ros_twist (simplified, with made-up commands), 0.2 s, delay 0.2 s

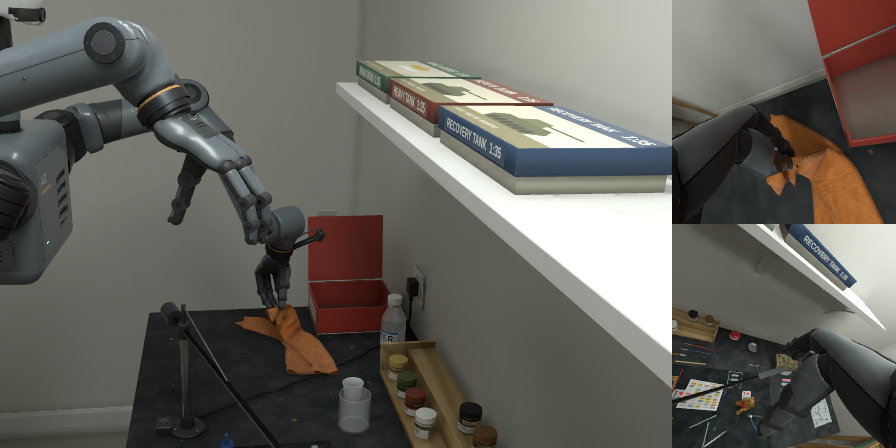R 448 -481 539, -1 -1 -100, 91 -43 0, 96, tips 17 -13 122, 29 106 123, 6 107 125, -18 107 121. L 556 266 95, 12 -24 -96, 44 -85 27, 0, tips 13 -37 124, 24 -49 124, 6 -52 126, -13 -47 121. Base. Camera 486 -1364 822, 11 94 -31, 99 -11 3

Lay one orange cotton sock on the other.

right_twist: {linear: {x: 0.000, y: 0.000, z: 0.000}, angular: {x: 0.00, y: 0.00, z: 0.00}}
right_gripper: {position: 0.096}
right_thumb: {thumb_x: 0.000, thumb_y: 0.000, thumb_z: 0.000}
right_index: {index_x: 0.000, index_y: 0.000, index_z: 0.000}
right_middle: {middle_x: 0.000, middle_y: 0.000, middle_z: 0.000}
right_ring: {ring_x: 0.000, ring_y: 0.000, ring_z: 0.000}
left_twist: {linear: {x: -0.048, y: 0.097, z: -0.109}, angular: {x: 0.00, y: 0.00, z: 0.00}}
left_gripper: {position: 0.000}
left_thumb: {thumb_x: -0.012, thumb_y: 0.061, thumb_z: 0.037}
left_index: {index_x: 0.004, index_y: -0.054, index_z: 0.027}
left_middle: {middle_x: 0.000, middle_y: -0.038, middle_z: 0.018}
left_ring: {ring_x: -0.002, ring_y: -0.030, ring_z: 0.000}
cmd_vel: {linear: {x: 0.000, y: 0.000}, angular: {z: 0.00}}
